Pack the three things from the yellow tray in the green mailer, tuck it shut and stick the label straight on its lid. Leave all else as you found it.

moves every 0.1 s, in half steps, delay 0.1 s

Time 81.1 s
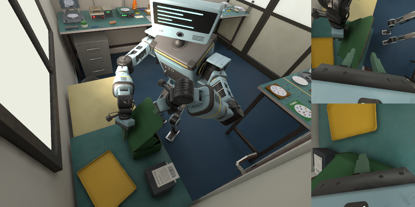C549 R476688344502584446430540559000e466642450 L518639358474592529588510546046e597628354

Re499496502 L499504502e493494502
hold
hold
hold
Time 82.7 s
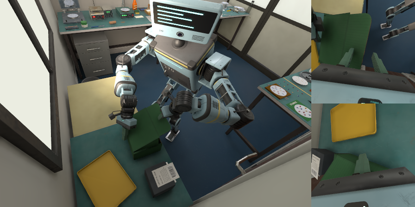C549 R475688344491581441426534558000e464641451 L528666368475593527591514538055e614636354

R496494499485500533500 L525582508495500513500
R499494498488500532500 L517582505494500515500
R498494499488500532500 L510576503492500516500
R498494499488500530500 L502566501492500516500e540514514
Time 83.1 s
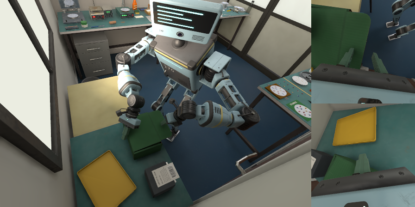C549 R474686344473570434419521555000e462639452 L533684370465591523589525537055e628644357

R500496500493500519500 L493558496493500519500
L487552495493500519489
L487536493491500518500
L487516495491500520472
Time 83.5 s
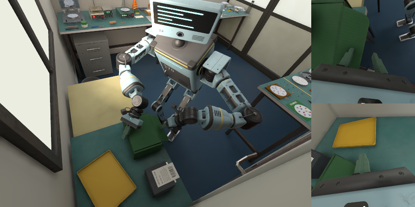C549 R475685344465563431417514554000e463639452 L531694369449584516583544534044e636647361

R498502499500500500500 L491500496491500520500
R499502498501500498500 L495484497493500519500
R500502500505500489500 L491474496495500513500
R502504501508500477500 L486472492496498507500
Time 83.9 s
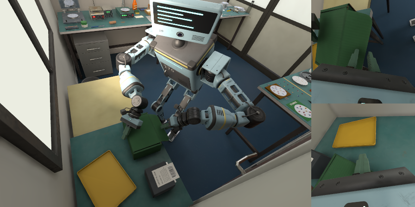C549 R475686344467565432418516554000e463639452 L529691368437577511576557531027e641647363

R500506500511500474500 L485472494499500504500
R500508500511500472500 L489472495
R504506501511500472500 L489464495
R504508501511500472500 L484454492499498502500
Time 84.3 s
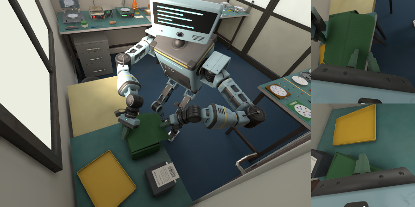C549 R474687344480574436421526556000e462639452 L527686368436576511575558531027e640646362

R506508502513500472500 L480450491499498504500
R508508502513498472500 L476450490496500507500
R510508503511498472500 L471452486495500513500
R510508503511500474500 L465458485493500519500
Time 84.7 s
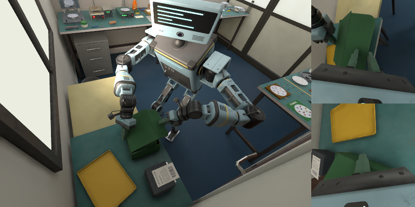C549 R475688344496582443428537559000e464641451 L524676366434574510573561530027e637644361

R508506502508500484500 L463474484489498526500
L465492485488498530508e507506504
L465510485490500524500
R506504502 L465524485494500517509
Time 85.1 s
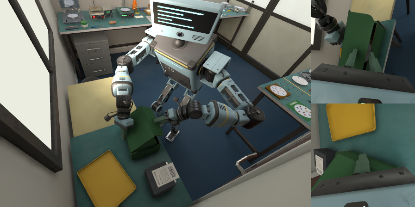C549 R475688344504584447432542560000e465642450 L517671363421562504560576525035e637645361

L476530488498500506500
L489528493501500496500
L497518497
hold
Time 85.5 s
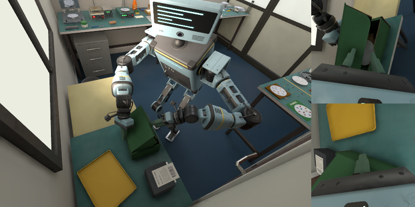C549 R475688344504584447432542560000e465642450 L513676362419559504558578523044e635648361

hold
hold
R504504501499498504500 L502512499503500495512
R502502501498498508500 L506520502504498493516
R502502501494500515500 L508526502504498493500
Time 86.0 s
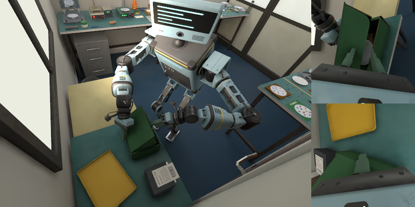C549 R475688344504584446431541560000e465642451 L514677362420560504559577524054e635648361

R500500500493500521500 L512530503504500493500
R500500500492498525500 L512532503504500493500
R500498500492498525500e493484504 L510532503502500492500
R500498500490500524500 L510530503502500494500
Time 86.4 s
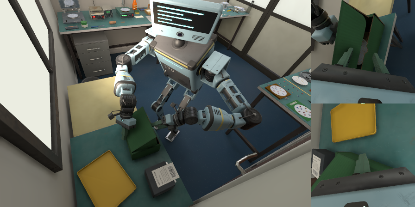C549 R475687344492581442426535558000e463641452 L516682363423563505562574526060e636649361

R500498500490500524500 L508530502501500496503
R500496500490500524500 L508528502
R500496500492498525500 L506522502
R502496501491498527500 L502514499
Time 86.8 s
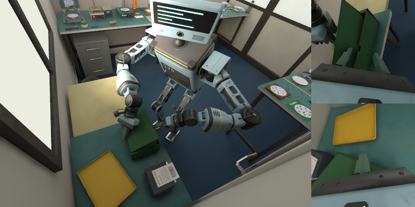C549 R474687344478574436421526556000e462638452 L518688364424565506564572526063e637650362

R502496501489500526500 L501506498
R502494501489500528500 L507496498
R502496501488498530500 L517486498500498500462
R504498501486498531500 L531474492
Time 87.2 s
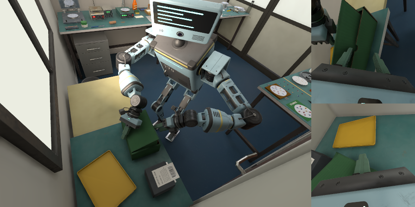C549 R474685344464562430417513554000e463637452 L520689364425566506565572526062e639649363

R504498501486500531500 L544470481497496503500
R505486505491500520500 L547474454492492508500
R510478511 L542480426486488513500
R517462521499498502500e488466507 L541482407483486516500
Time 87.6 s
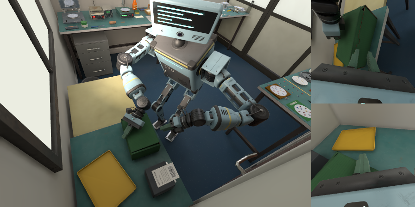C549 R475683345455550426415502553000e463637451 L529683357422562500560576526025e649644367

R529454530504494501500 L542484403483486518500
R545464532511486499500 L542484401483484518500
R558486530516478496500 L542484403483484518500
R562500524518474494500 L542482403483484518500
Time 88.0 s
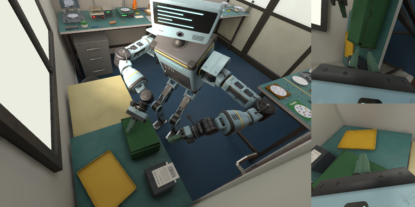C549 R481676350459552425412501548000e461630453 L536680338416552485548585522025e655641371

R564504523520472495500 L542482403483484516500
R562504524520472495500 L537484413484486514500
R560502524518474494500e501482502 L532488426486488515500
R560504524518474494500e504480501 L525490444489490512500
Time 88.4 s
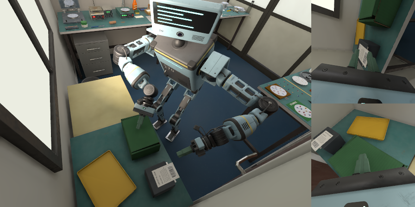C549 R495676356476564427404499529000e459627454 L545676318413538470535592516025e658639373

R560506524518474494500 L518494463492494506500
R547510518514480495500 L509496480495496503500
R530522512509488496500
R515532506504494499500
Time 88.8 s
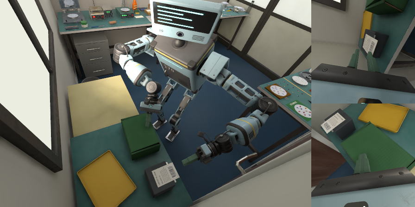C549 R507677361492573432401500512000e460625454 L549675309412531463529595512025e658640373

R503536503
R499534502
R499528502
R500512500
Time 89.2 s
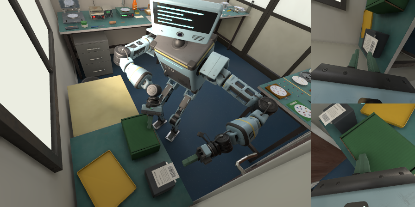C549 R509683361494574433400500509000e460629454 L549675309412531463529595512025e658640373

R500498500
R495476505504500499500
R489450512e486464515
R468454535e467462531
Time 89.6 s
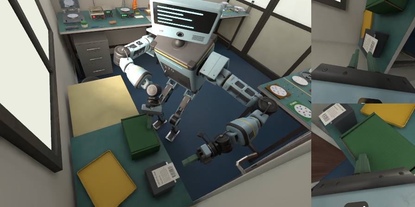C549 R509682362494574433400500509000e460628454 L549675309412531463529595512025e658640373

R447474563e443476553
R435488574e430486569
R440490571e439490569
R455494554e456492557 L500500500
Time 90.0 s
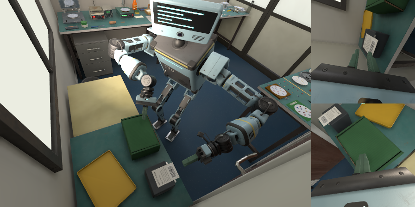C549 R499675373494574433400500509000e449622464 L549675309412531463529595512025e658640374

R471496534
R486498515
hold
hold
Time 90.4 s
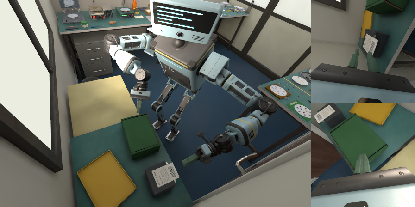C549 R492673381494574433400500509000e442621473 L549675309412531463529595512025e658640373

hold
hold
L496508499499500502500
L494516498498500506500
L490526497496500507500
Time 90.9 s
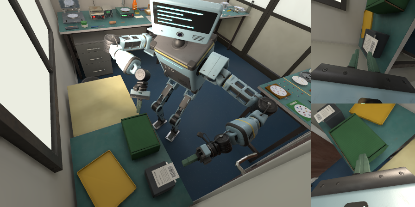C549 R492673381494574433400500509000e443621473 L548676309412530463528595512025e658640373

L491530496496500509500
L489534495496500509493
L487536495496500509500
L483538494495500511500
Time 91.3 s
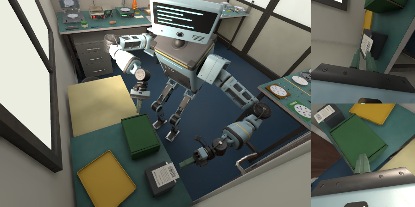C549 R492673381494574433400500509000e443621473 L546682308410523462521597509018e656649373

L480534489496498509500
L476522488e473552501
L474510489
L477506492
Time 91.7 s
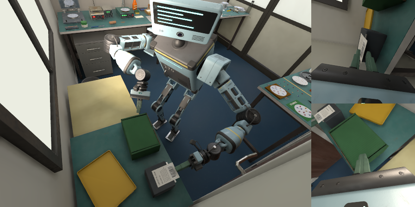C549 R492673381494574433400500509000e443621473 L541688306409518461516598507018e651664375

L485504494
hold
hold
L500498500500500500490
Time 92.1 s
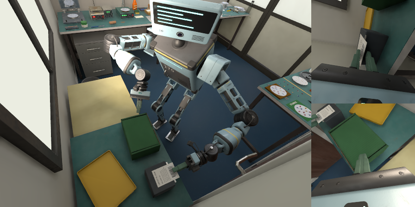C549 R492673381494574433400500509000e443621473 L539689305410518461516598507018e648666374

hold
L500500500
hold
hold
hold
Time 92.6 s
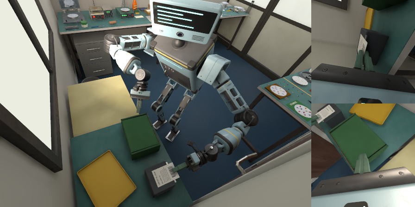C549 R492673381494574433400500509000e443621473 L538689305409518461516598507005e648666374

hold
L500502500500500500497
hold
hold
L502506501
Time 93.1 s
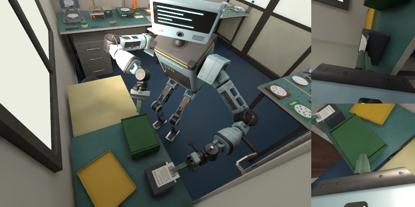C549 R492673381494574433400500509000e443621473 L538687305409516461515599506000e648667374

L502494501
L502474501e508472492
L501448502e511460490
L496438509e510448486
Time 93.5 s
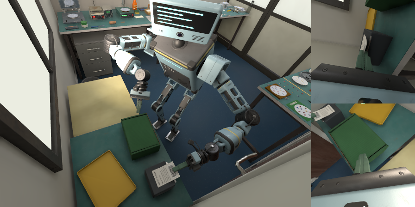C549 R492674381494574433400500509000e443621473 L538684305409517461516598507000e649664373

L487440519e508438484
L481458526e504442485
L478476529500502500500e501452488
L477490533
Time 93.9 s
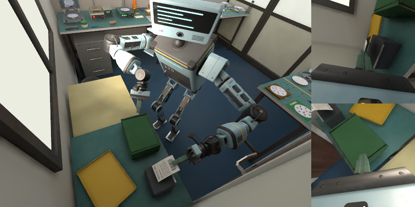C549 R492673381494574433400500509000e443621473 L536673309409517461516598506000e651652370

L477494533
L474494537
L470494544
L466496551502502501500
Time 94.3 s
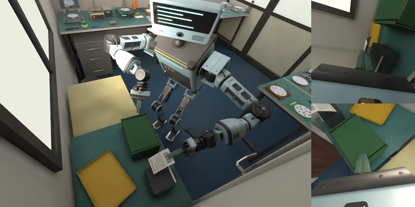C549 R492673381494574433400500509000e443621473 L530671317409517462516598506000e650644368

L460498558
L454498567500502500500
L448496573e468484479
L445494577
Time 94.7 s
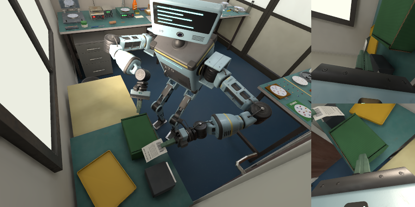C549 R492673381494574433400500509000e443621473 L520671332409517463516598507000e644639364

L445492577500502500500
L447496577e443486475
L449496576e437474473
L450492572500502500500e434480477
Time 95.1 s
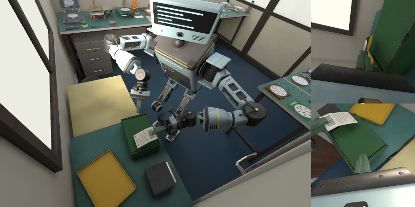C549 R492673381494574433400500509000e443621473 L510669347409517463516598506000e635637360

L457496561e440494482
L471498542e455496488
L483498525e473492493
Le488492497
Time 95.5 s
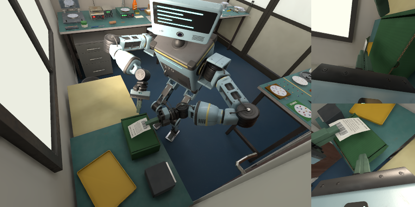C549 R492673381494574433400500509000e443621473 L502668358408518464517598506000e623635356

hold
L500500500
hold
R499502496 L500504500
R498504485 L500512500
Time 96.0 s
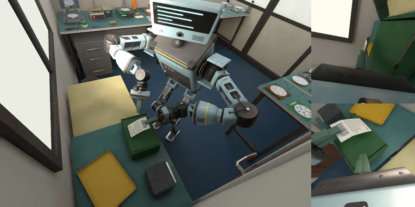C549 R492673381494574433400500509000e443621473 L502668359408518464517598506000e621634355

R494506467 L500524500
R490508444500502500500 L500536500
R489510425 L502542501
R487512416500502500500e539510454 L506538502
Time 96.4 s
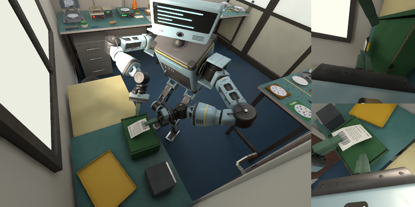C549 R490675374493574433400500510000e445622469 L502673359408518464517598506000e621637355

R486512418 L510532503
R489512425498502499500 L510524503
R490518442 L506518502500498500500
R494526467 L502508501
